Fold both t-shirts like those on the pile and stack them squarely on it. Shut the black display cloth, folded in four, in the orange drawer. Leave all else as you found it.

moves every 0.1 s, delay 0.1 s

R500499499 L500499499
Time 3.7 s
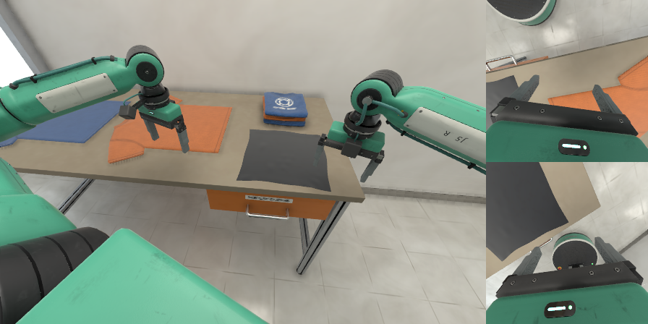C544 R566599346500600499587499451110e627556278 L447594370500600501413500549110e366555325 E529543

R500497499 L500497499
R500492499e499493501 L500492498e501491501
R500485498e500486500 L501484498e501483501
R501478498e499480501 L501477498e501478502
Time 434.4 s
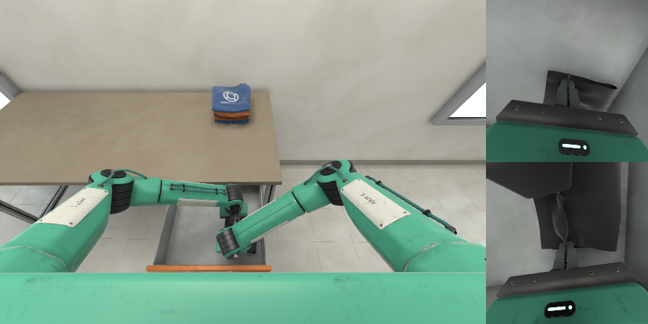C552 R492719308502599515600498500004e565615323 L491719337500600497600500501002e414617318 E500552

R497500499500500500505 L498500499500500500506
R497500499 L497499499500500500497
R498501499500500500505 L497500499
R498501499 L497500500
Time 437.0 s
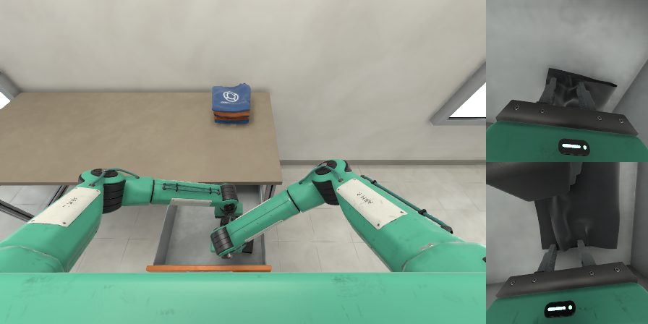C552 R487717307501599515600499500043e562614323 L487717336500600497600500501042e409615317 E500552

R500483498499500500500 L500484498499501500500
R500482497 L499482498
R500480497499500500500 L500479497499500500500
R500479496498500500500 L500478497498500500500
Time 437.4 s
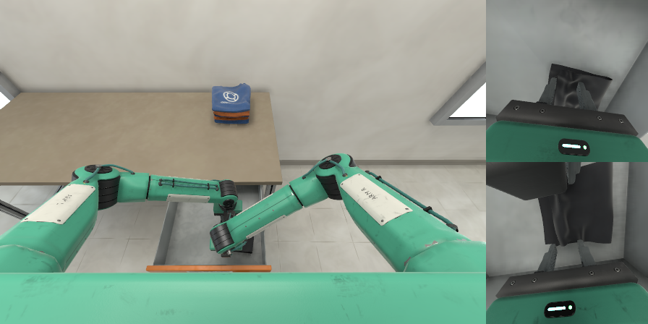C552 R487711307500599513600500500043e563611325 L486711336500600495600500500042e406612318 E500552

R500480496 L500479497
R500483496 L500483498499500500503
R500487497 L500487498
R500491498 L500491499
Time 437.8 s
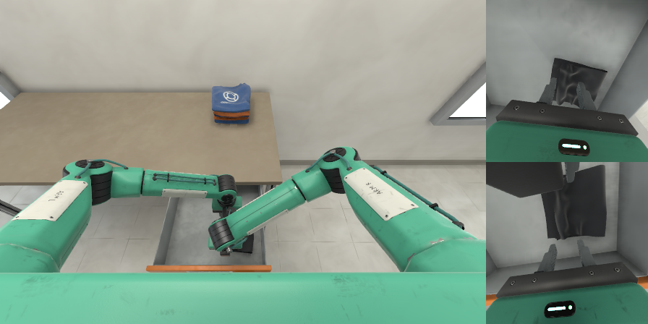C552 R487702305500599511600500500043e565607327 L486702335500600493600500500045e403609319 E500552

R500495499
hold
hold
L501499498
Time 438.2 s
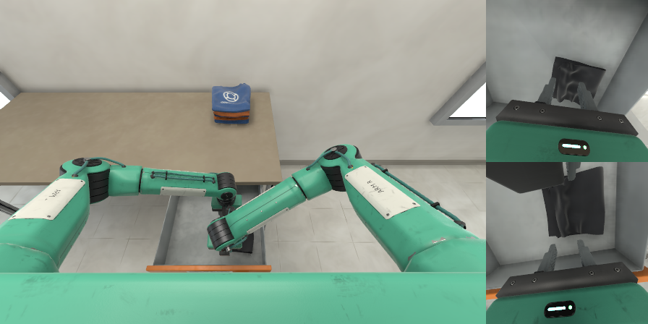C552 R486700305500599511600500500043e565606328 L486700335500600493600500500045e403608320 E500552

hold
hold
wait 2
R501501500500500500497 L500501500500500500496
R501503500500500500488 L501503500500500500485
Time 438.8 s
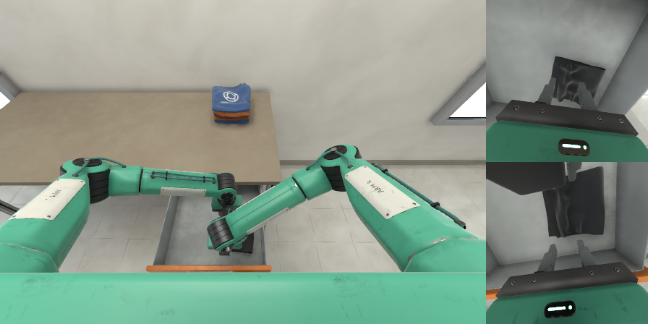C552 R486700305500599511600500500043e565606328 L486700335500600493600500500045e403608320 E500552

R501507501 L502506500
R500510502500500500487 L502509501501500500488
R500511502 L501512501
R500512502501500500490 L501512501501500500490
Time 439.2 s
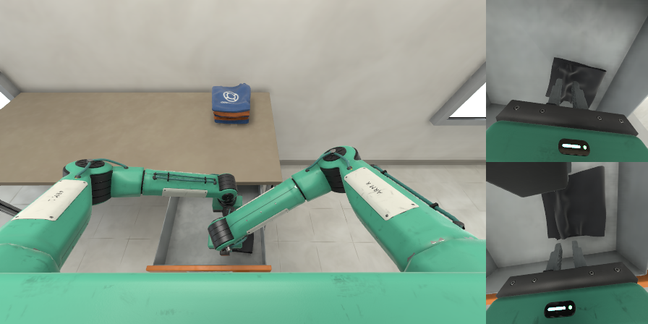C552 R487703306501599511600499500018e564607327 L486702335500600493600500500018e404609319 E500552

R501512502 L501512501
R501512502501500501495 L501512500501500500494
R501511501 L502511499
R500511499 L501510500
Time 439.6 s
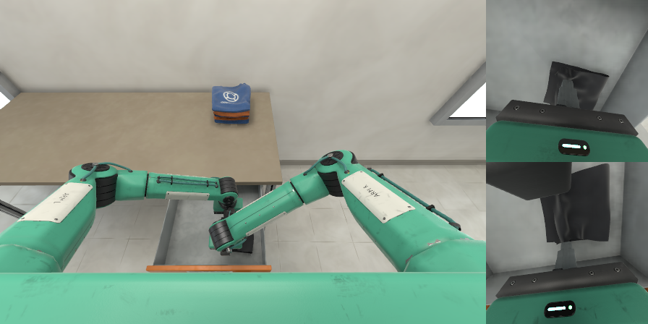C552 R487708307500599512600500500000e564609326 L487708336500600494600500500000e406612318 E500552

R500510499 L500510500
R499510499 L499510499
R499509500 L500509499
R499508500 L500508499
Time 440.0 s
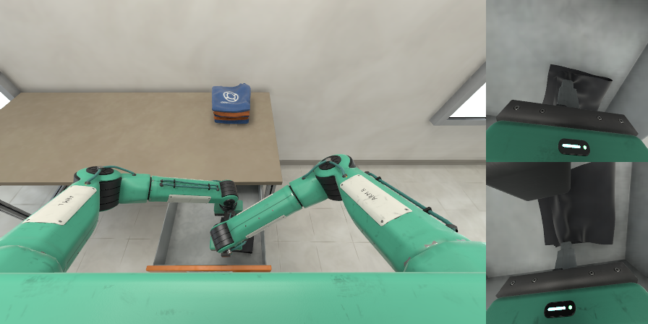C552 R486713307500599512600500500000e563612324 L487713336500600495600500500000e407614317 E500552

R498507499 L499507500
R497506499 L498506500
R496505499 L497505499
R495505499 L497504499
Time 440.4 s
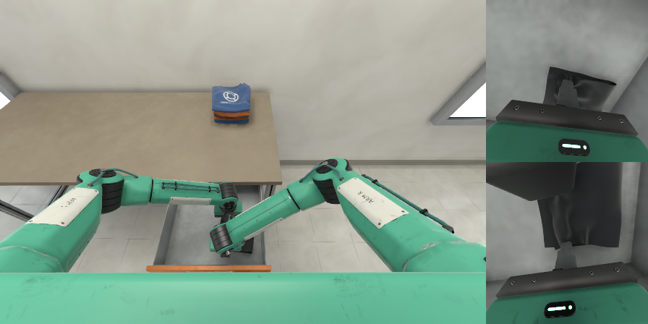C552 R485716307500599512600500500000e562614323 L486716336500600495600500500000e408616317 E500552

R495504499 L496504499
R495503499 L496503499
R496502499 L496502499
R496501499 L496501499
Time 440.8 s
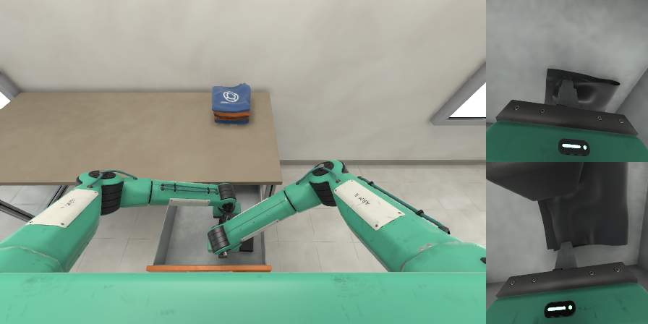C552 R483718307500599512600500500000e559615322 L485718336500600495600500500000e407616316 E500552

R497500499 L497501499
R498500499
hold
L500499500
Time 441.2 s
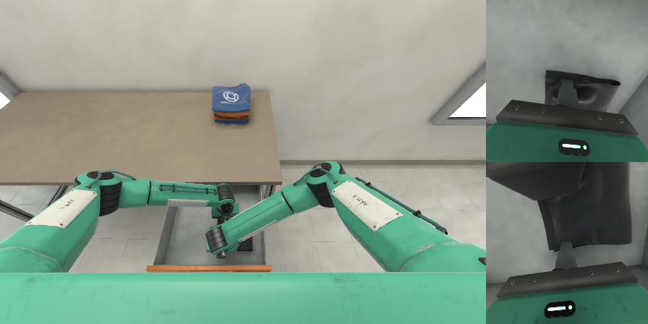C552 R482719307500599512600500500000e558616322 L483719336500600495600500500000e407616316 E500552

hold
hold
L500499499
hold
R501499500
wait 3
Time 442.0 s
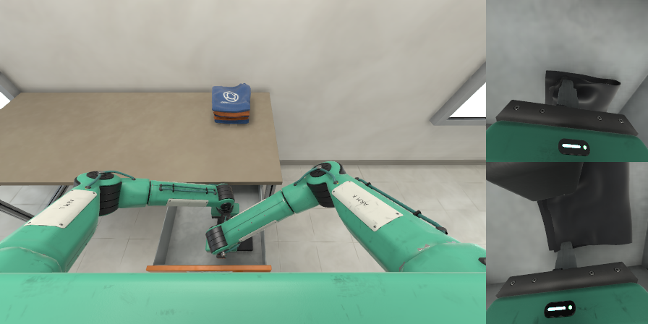C552 R482719307500599512600500500000e558616322 L483719336500600495600500500000e407616316 E500552

hold
R501501499 L501501499
R501502500 L501502499
R501502500 L500502499
R500502500 L500502499
R500502499
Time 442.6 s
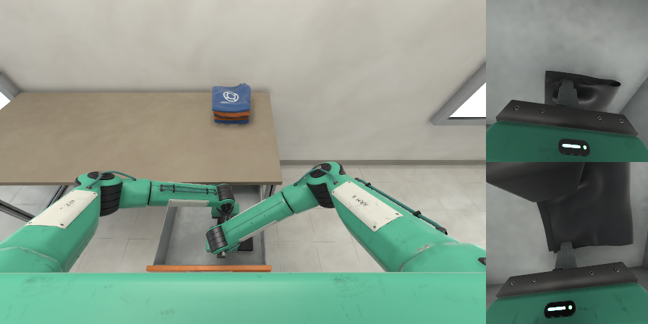C552 R482719307500599512600500500000e558616322 L483719336500600495600500500000e407617315 E500552

L500501499
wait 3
R501500500 L500499499
R501498500 L500498499
R501494500 L500494499
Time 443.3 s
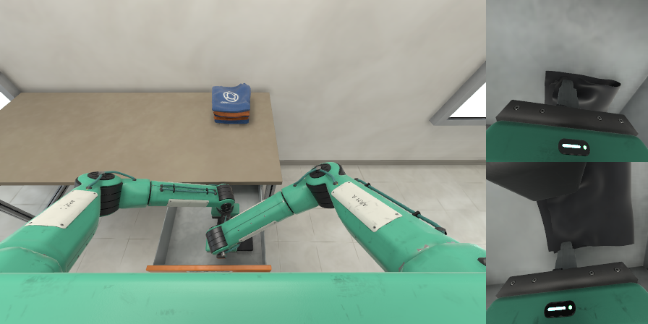C552 R482720308500599512600500500000e558616322 L483719336500600495600500500000e407617316 E500552

R500490499 L500490499
R500486499 L500486499500499500500
R500483498 L501484498
R500482498 L501482498
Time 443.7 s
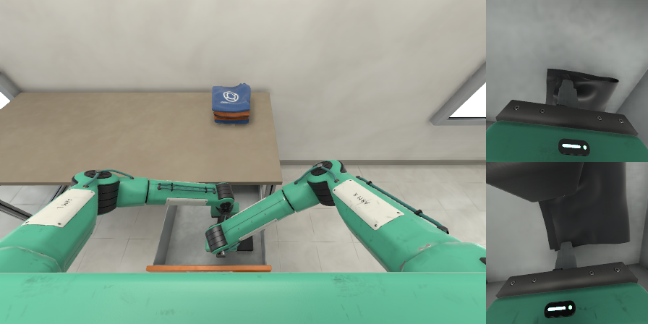C552 R482716307500599512600500500000e559615323 L483716336500600495600500500000e405615316 E500552

R501481498 L501481499499500500500
R501480497499500500500 L501480499
R502479496 L501479497
R502480496499500499500 L501480497
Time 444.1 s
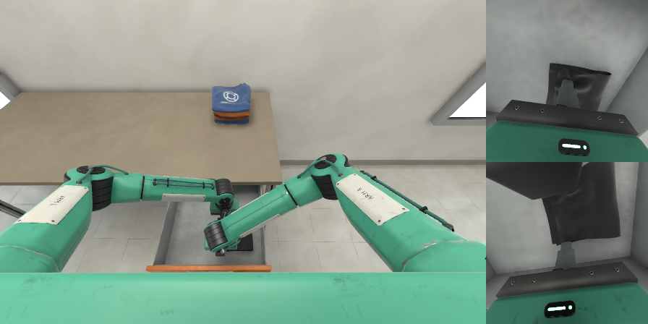C552 R482710307500599512600500500000e560611325 L483709336500600494600500501000e403612317 E500552

R501483496 L501483498499500500500
R501488497 L501487498
R501492497 L501491499
R501496498
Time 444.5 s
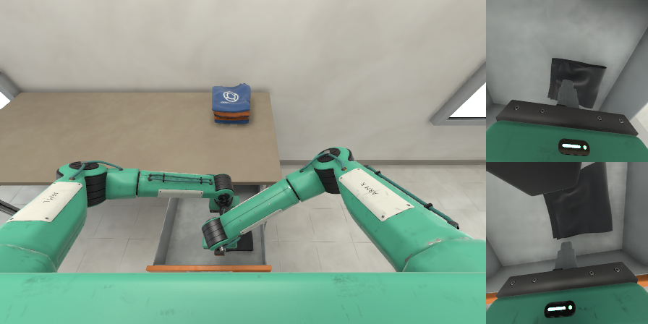C552 R482701306500599511600500500000e561607327 L484701335500600493600500501000e401609318 E500552

hold
L500499499
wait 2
R501497499 L501497500
R501495499 L501495500
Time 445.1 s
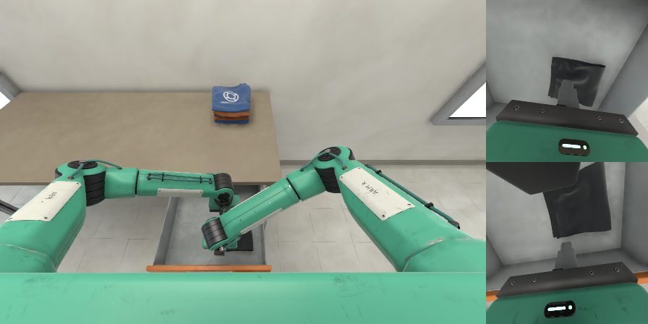C552 R482701305501599511600499500000e561607327 L484700335500600493600500501000e401609318 E500552

R500493499 L500494499
R500493499499500501500 L500494499500501500510
R500490498 L500492499500501500507
R500488498 L500490499
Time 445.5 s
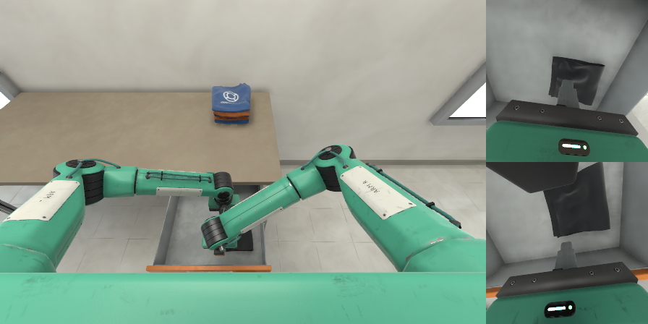C552 R482698305500599510600500500000e562606328 L484698335500600493600500500004e400608319 E500552

R500487497 L500488499
R500486496 L499487499499500500505
R500485495499499500500 L498485499
R500486495 L498483499499500501504
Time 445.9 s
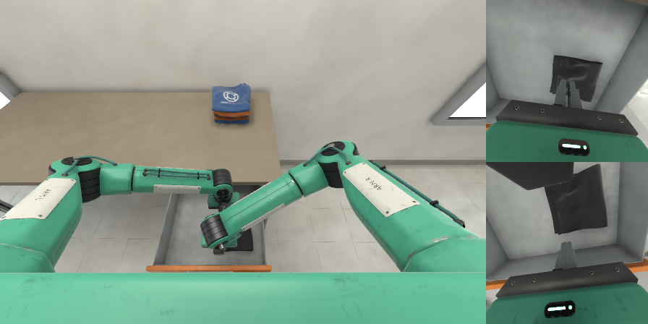C552 R482693304500600510600500500000e562603329 L483694335500600492600500500008e399605319 E500552

R499488494 L497481500
R499490492 L496481499500499500507
R499492491499500500500 L493480499500496500500
R499494489 L489480498500494501508
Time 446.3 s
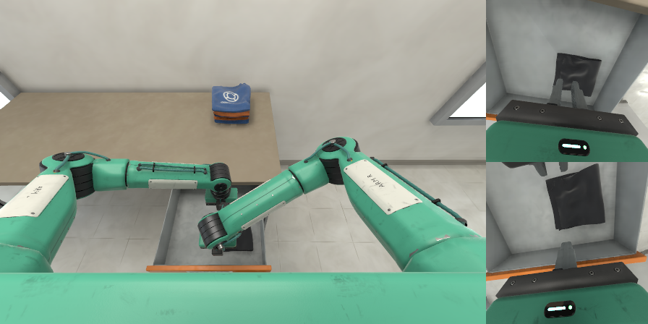C553 R482688302500600509600500501000e562601330 L482687335500600492600500500019e396602320 E500552

R499495485499500500500 L483480498500494501500e483486497
R499496481498500500500 L479480498501494501507
R498497478 L476480498501493501500
R498497476498500500500 L474480497500493500507
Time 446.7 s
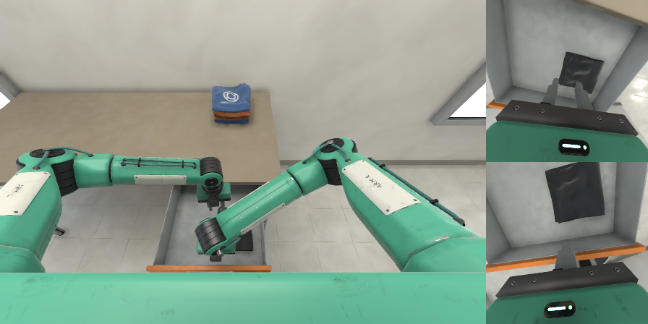C552 R481686296500600507600500501000e560602330 L475678335500600492600501509034e389597318 E500552

R499497476 L471480497500494500500
R499497477499500500500 L469481497500494501507
R499498480499500500500 L469483497500494501500
R499499484498500500500 L470483497500493501507
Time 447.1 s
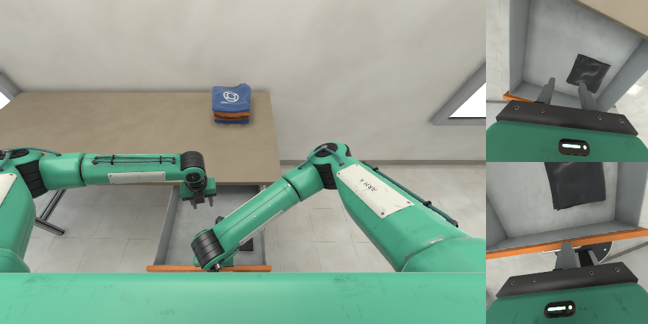C552 R480685287500600505600500501000e557605328 L463671334500600493598501519048e377591312 E500552

R499502486 L470484496501491501500
R499504487498500500500 L470484496501490501506
R499507488 L469485494501488501500
R499509490499500500500 L469486493501487501506
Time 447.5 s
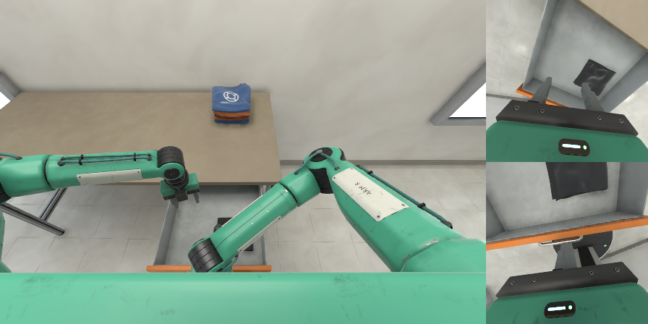C552 R480686282500600503600500501000e555607327 L451665333500600494596502529061e366585303 E500552

R499511492499500500500 L468486492501487501500
R499511494 L467486490501488501506
R500511495499500500500 L465487489502487501500
R500511497 L464487488502487501506e478484466
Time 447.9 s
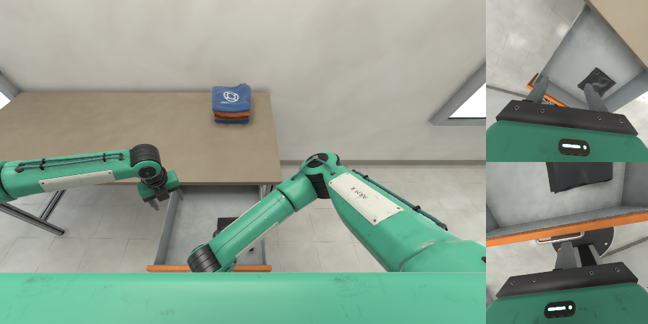C552 R479690278500600501600500501000e554610325 L438659331500600495589502546073e356580292 E500552

R500511499 L465488488501488500500e480482466
R500510500500500501500 L467489488501488500504
R500510500 L468490488501489501500
R500510500 L472491489501491501504
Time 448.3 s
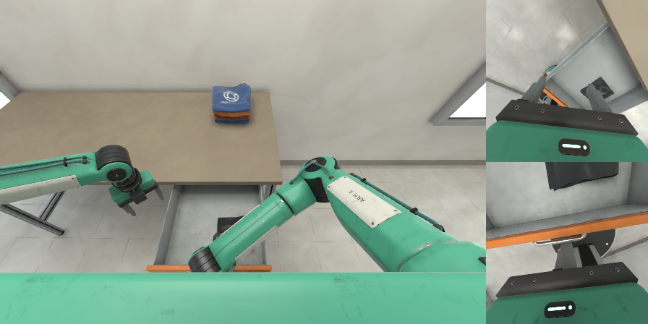C552 R478695277500600500600500501000e554613324 L423654326501600498579501561083e346573276 E500552

R500509500 L475493490501492501500
R501508500 L479494492501493500500
R501506500 L484495493500495500500
R501505500 L487496494500496501503
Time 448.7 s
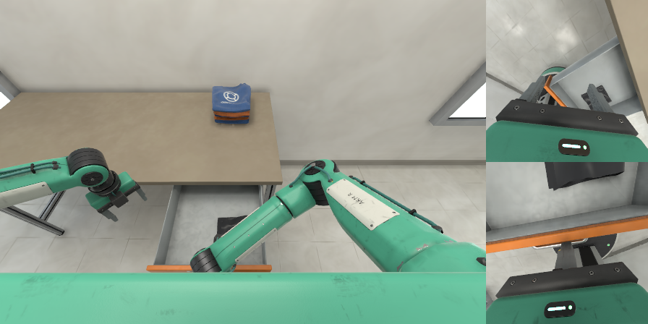C552 R478699278500600500600500501000e554614323 L410651322500600500569500572087e342569264 E500552

R501503500 L489497495500496501500
R501503499 L490497495500497500500
L494497497500498500500
R500500499 L499498498
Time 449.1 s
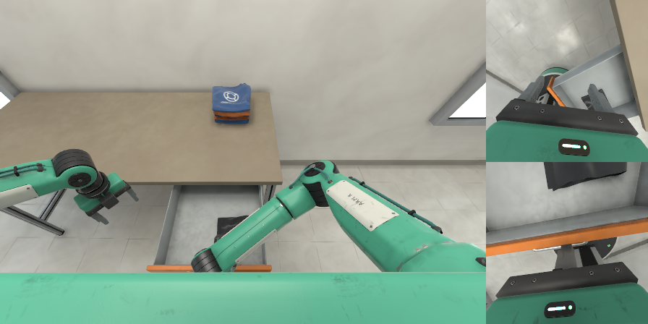C552 R478701278499600500600501501000e554615322 L404650320500600499565500576090e340567258 E500552

hold
hold
hold
hold
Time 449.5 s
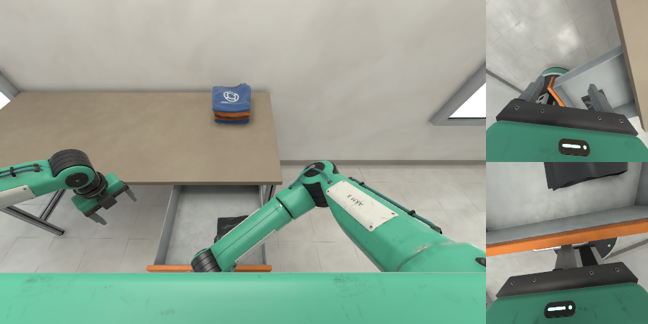C552 R478701278499600500600501501000e554615322 L404649320500600500565500576090e340567258 E500552

R501499501
R501499504501500500500
R501500506
R501500505501501499500
R501499506501501499500
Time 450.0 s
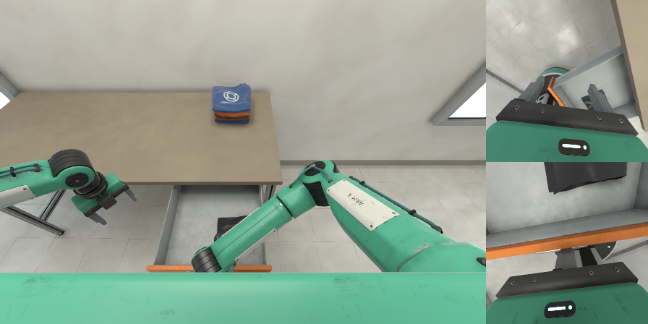C552 R478702280500600501600500500000e554615322 L404649320500600500565500576090e340567258 E500552

R501499507502500500500
R501499508
R501499511503500500500
R501499514503500500500
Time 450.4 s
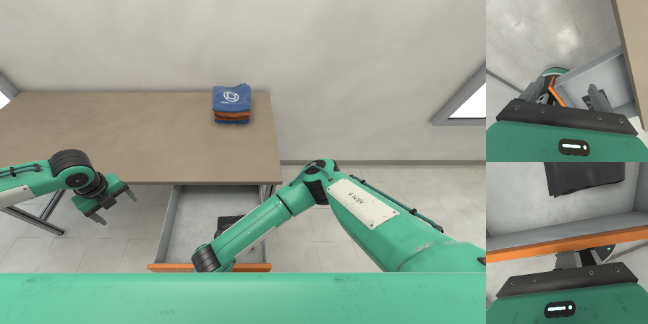C552 R478701283500600502600500500000e554614323 L404649320500600500565500576090e340567258 E500552

R501499515504500500500
R501499517504500500500
R501500518504500500500
R501500520504501500500
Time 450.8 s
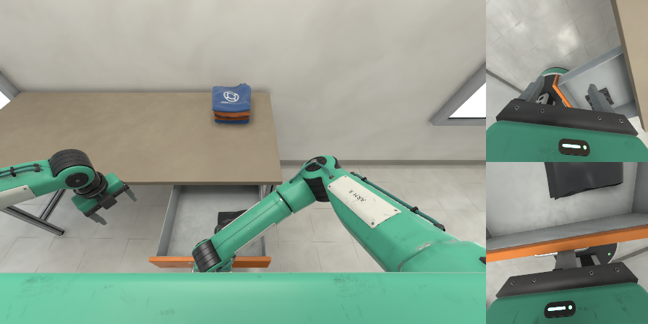C552 R478702289500600507600500500000e554612324 L404649320500600500565500576090e340567258 E500552

R501500521505500500500
R501500523505500500500
R501500524506500500500
R501500524506500501500
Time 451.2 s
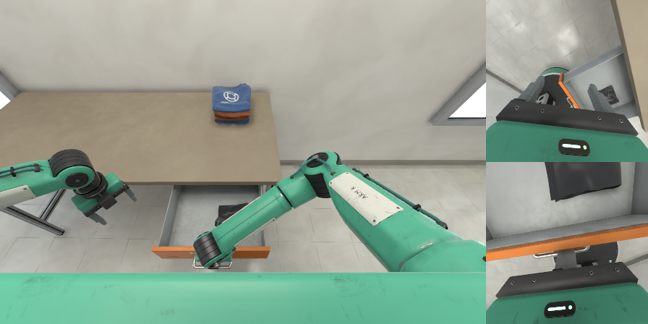C552 R478702298500599513600500500000e555610326 L404649320500600500565500576090e340567258 E500552

R501500524506500500500
R501500524506500500500
R501500524506500500500
R501500523507500500500
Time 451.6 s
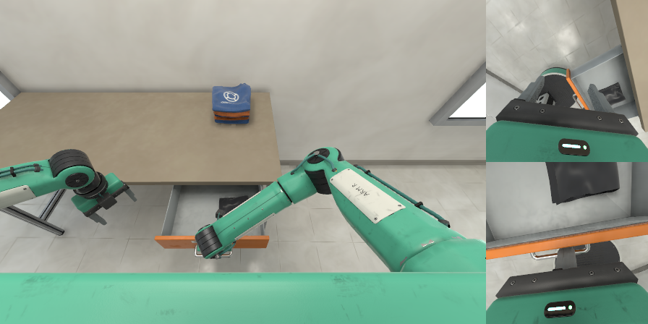C552 R478702308500598521600500500000e555607327 L404649320500600500565500576090e340567258 E500552

R501500523507500500500
R501500523506500500500
R500500524506500500500
R500500523506500500500
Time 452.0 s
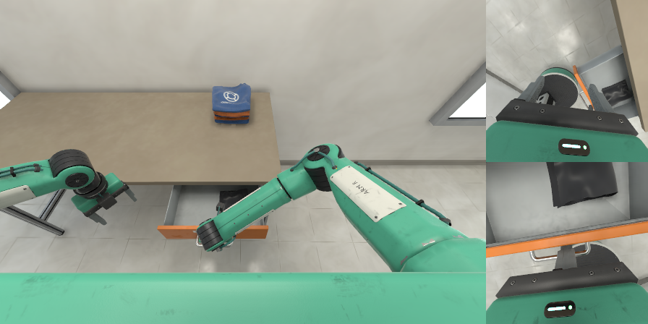C552 R478702317500595530600500500000e555605328 L404649320500600500565500576090e340567258 E500552

R500499523507500501500
R501499522507500501500
R501499522506500500500
R501499523506501500500
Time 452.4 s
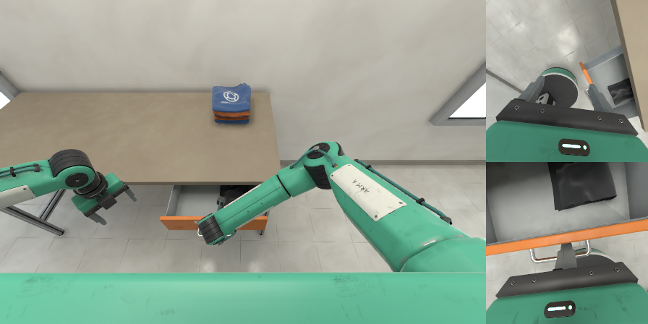C552 R478702327500592539600500500000e555604329 L404649320500600500565500576090e340567258 E500552

R501499523506501500500
R501499523506500500500
R501499523505500500500
R500499523505500500500
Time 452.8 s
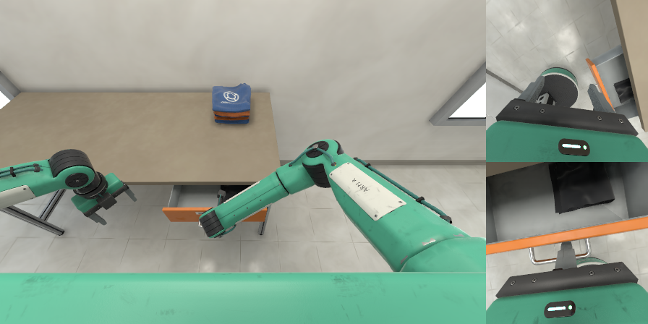C552 R478703335500589545600500500000e554603329 L404649320500600500565500576090e340567258 E500552

R500499522505500500500
R500499521504500500500
R500499520504500500500
R501499518504500500500
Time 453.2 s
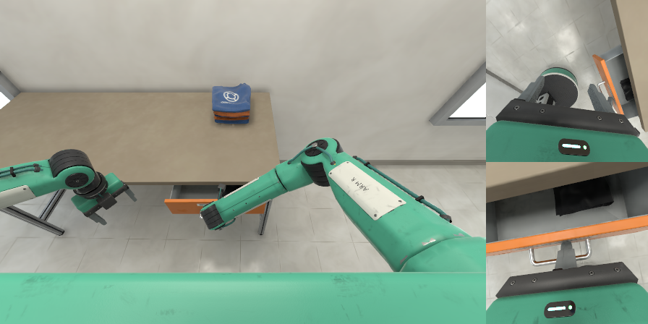C552 R478703345500586550600500500000e553602330 L404649320500600500565500576090e340567258 E500552

R501499517503500501500
R501499515503500501500
R501499515503500500500
R501499512503500500500
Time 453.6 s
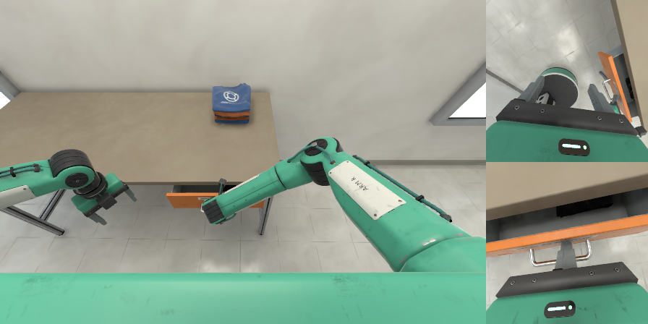C552 R478703353500584555600500500000e553601330 L404649320500600500565500576090e340567258 E500552

R501499511
R501499509502500500500
R501499508
R501499507502500500500
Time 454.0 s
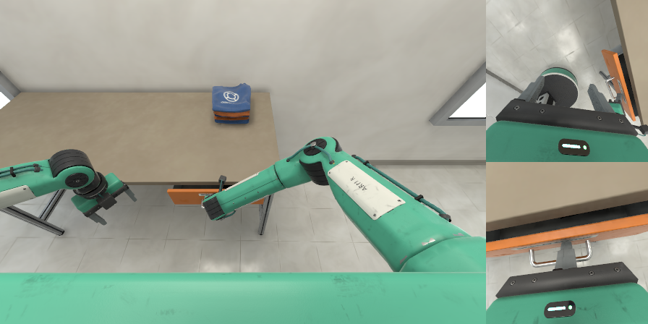C552 R478703357500582557600500500000e552601330 L404649320500600500565500576090e340567258 E500552

R501499506
R501499506
R500499505501500500500
hold
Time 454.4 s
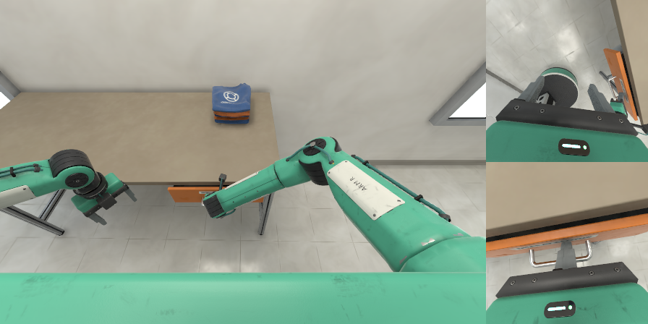C552 R478703360500582558600500500000e552601330 L404649320500600500565500576090e340567258 E500552

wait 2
R501499500
R501499502
R501499503
R501499504
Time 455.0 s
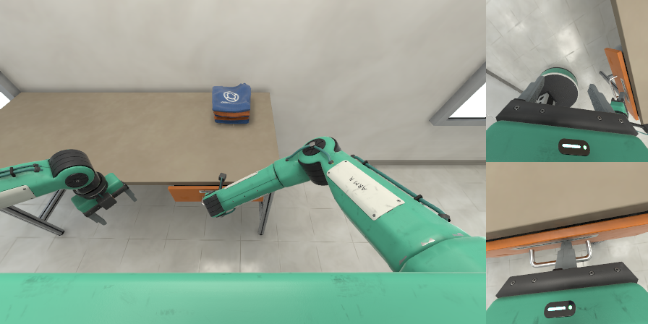C552 R478703361500581558600500500000e552601330 L404649320500600500565500576090e340567258 E500552

R501499504
R501499504
R501499504
R501499504
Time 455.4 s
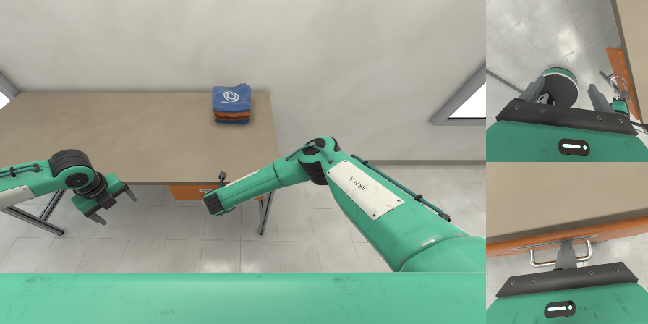C552 R478703362500581558600500500000e551601330 L404649320500600500565500576090e340567258 E500552

R501499504
R501499504
R501499504
R501499504
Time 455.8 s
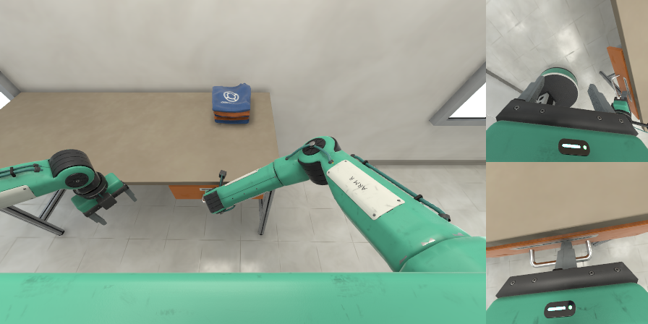C552 R478703364500581558600500500000e551600330 L404649320500600500565500576090e340567258 E500552

R501499504
R501499504
R501499503
R501499503
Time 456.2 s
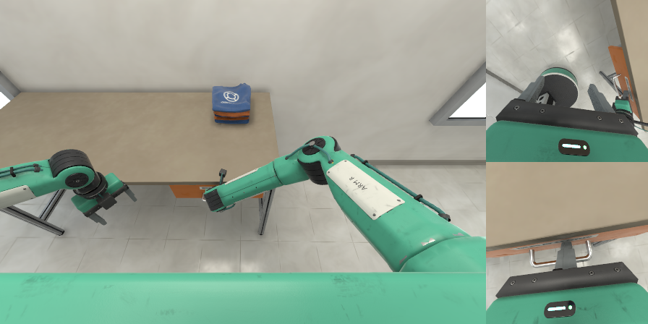C552 R478703366500581558600500500000e551600330 L404649320500600500565500576090e340567258 E500552

R501499504
R501499504
R501499505
R501499499
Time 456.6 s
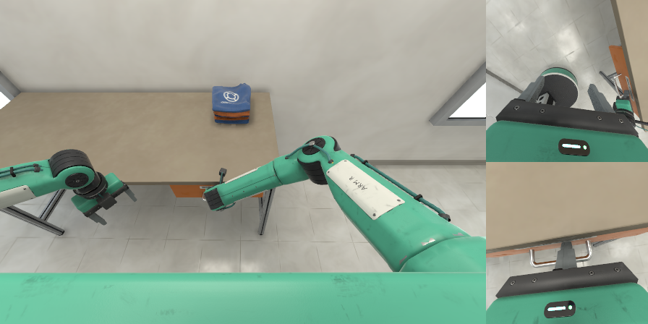C552 R478703366500582558600500500000e551600330 L404649320500600500565500576090e340567258 E500552

hold
hold
hold
hold
hold
